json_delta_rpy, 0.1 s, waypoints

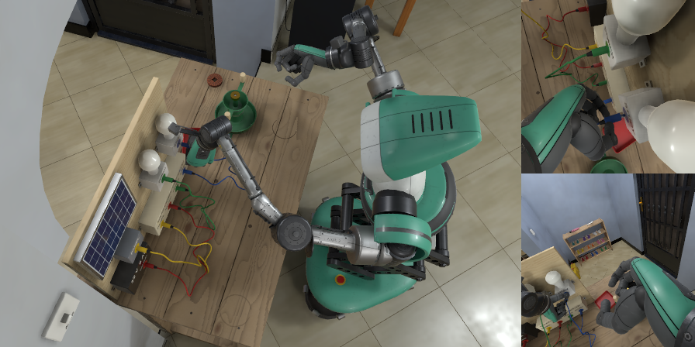R 456 -138 429, 61 53 -59, 66 -75 0, 13, tips 17 27 106, 17 67 108, 6 44 74, -10 40 66, -22 39 60. L 698 5 229, 40 -64 -66, -7 -74 67, 2, tips 18 -34 106, 18 -57 108, 7 -44 65, -10 -42 57, -22 -41 52. Base. Camera 441 635 1423, 3 -43 -90, -99 -14 4

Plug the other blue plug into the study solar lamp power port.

{"right": {"position": {"x": 0.1, "y": 0.1, "z": 0.0}, "rotation": {"roll": 0.2, "pitch": 0.3, "yaw": 0.1}, "thumb": {"thumb_x": 0.5, "thumb_y": 0.5, "thumb_z": 1.2}, "index": {"index_x": -0.1, "index_y": -0.4, "index_z": -0.1}, "middle": {"middle_x": -0.1, "middle_y": 0.4, "middle_z": 0.5}, "ring": {"ring_x": 0.0, "ring_y": -0.1, "ring_z": 0.3}, "little": {"little_x": 0.3, "little_y": -0.1, "little_z": 0.1}}, "left": {"position": {"x": 4.1, "y": -0.1, "z": 0.3}, "rotation": {"roll": 0.3, "pitch": 0.4, "yaw": 0.6}, "grip": 0.00, "thumb": {"thumb_x": 0.6, "thumb_y": -3.8, "thumb_z": -1.8}, "index": {"index_x": 0.9, "index_y": 4.7, "index_z": -2.6}, "middle": {"middle_x": 0.0, "middle_y": 0.0, "middle_z": 0.2}, "ring": {"ring_x": 0.3, "ring_y": 0.2, "ring_z": 0.1}, "little": {"little_x": 1.2, "little_y": 0.5, "little_z": -0.9}}, "base": {"forward": 0.5, "left": -0.1, "turn_left": 0.0}}
